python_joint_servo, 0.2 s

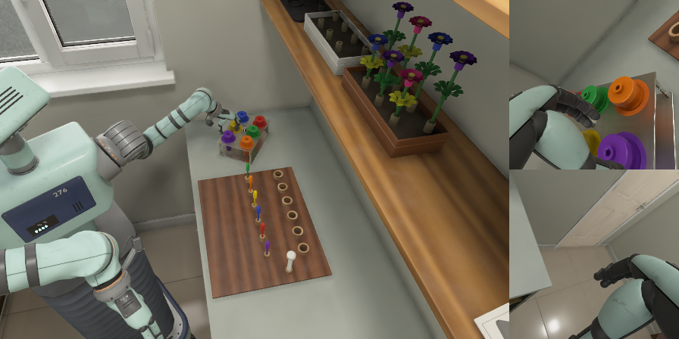R joints 126 34 -99 95 -115 79 -114, 480 38 363, 0 0 -100, 100 0 0, 81, tips 13 -10 103, 18 89 104, 3 90 105. L joints -37 17 87 108 73 -97 26, -90 689 138, -4 2 -100, -32 -95 -1, 54, tips 12 -5 104, 18 -71 106, 3 -72 106. Torso joints 339. Base. Camera 800 37 1096, -50 45 -74, 66 75 1
right.servo_j([2.200, 0.598, -1.727, 1.657, -2.009, 1.387, -1.982])
right.gripper.move(0.081)
right.move_thumb(0.013, -0.010, 0.103)
right.move_index(0.018, 0.089, 0.104)
right.move_middle(0.003, 0.090, 0.105)
left.servo_j([-0.637, 0.299, 1.521, 1.879, 1.283, -1.694, 0.450])
left.gripper.move(0.054)
left.move_thumb(0.012, -0.005, 0.104)
left.move_index(0.018, -0.071, 0.106)
left.move_middle(0.003, -0.072, 0.106)
torso.move(0.339)
base.move(0.000, 0.000, 0.000)

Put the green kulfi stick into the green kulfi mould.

right.servo_j([2.199, 0.597, -1.727, 1.656, -2.009, 1.386, -1.982])
left.servo_j([-0.628, 0.315, 1.472, 1.987, 1.291, -1.771, 0.599])
left.gripper.move(0.055)
left.move_thumb(0.013, -0.005, 0.104)
left.move_index(0.018, -0.072, 0.106)
left.move_middle(0.003, -0.073, 0.106)
